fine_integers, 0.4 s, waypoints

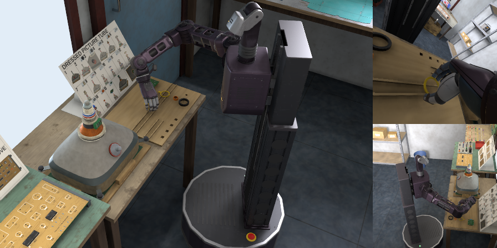R 418 -158 753, 2 4 -100, -56 83 2, 41, tips 13 12 105, 18 66 105, 3 66 105, -10 68 102, -23 62 92. Base. Camera 255 1304 2067, 0 -72 -70, -100 -3 3
41788,-15850,75259,-9112,29747,519,4136,1263,1208,10478,1777,6586,10546,344,6622,10547,-1033,6753,10246,-2349,6216,9153,0,0,0

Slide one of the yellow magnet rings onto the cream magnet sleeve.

46794,-7888,88291,-1966,31016,334,2635,1272,1607,10453,1761,6439,10523,352,6441,10504,-1036,6734,10244,-2340,6262,9153,6,6,1
